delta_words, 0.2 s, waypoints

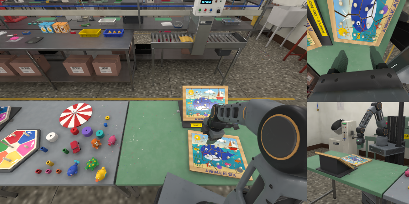R 280 596 311, 1 100 0, 17 0 -99, 60. Base. Camera 775, 0 74 68, 100 0 0

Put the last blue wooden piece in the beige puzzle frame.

R left 14 down 1 away 5 tipaway 0
